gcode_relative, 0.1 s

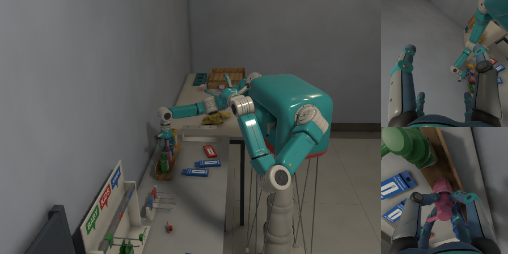R 537 -388 946, 1 1 -100, -4 -100 -1, 26, tips 0 -20 122, 20 0 122, 0 19 122, -19 0 122. L 348 70 1419, 3 -100 -7, -97 -1 -22, 126, tips 0 73 123, 73 0 123, 0 -73 123, -73 0 123. Base. Camera 817 1456 1956, -20 -88 -43, -97 25 -5

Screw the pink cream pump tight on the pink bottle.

T1 G91 G1 X0.0 Y0.0 Z0.0 A0.1 B0.3 C-1.2 S10.8
